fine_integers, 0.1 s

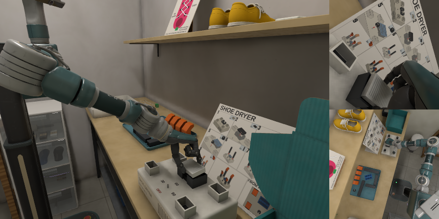R 439 -570 126, 13 -42 -90, 99 -1 15, 28, tips 15 17 124, 15 76 125, 7 45 63, -10 43 56, -22 42 51. Base. Camera 93 -1032 497, 45 84 -30, 88 -48 -1
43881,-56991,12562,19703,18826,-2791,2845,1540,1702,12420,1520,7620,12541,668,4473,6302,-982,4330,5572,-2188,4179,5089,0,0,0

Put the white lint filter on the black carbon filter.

43839,-56897,12218,19968,19209,-2978,1341,1677,3452,12123,1660,5961,12239,669,4424,6338,-995,4296,5568,-2117,4099,5149,-16,-6,1
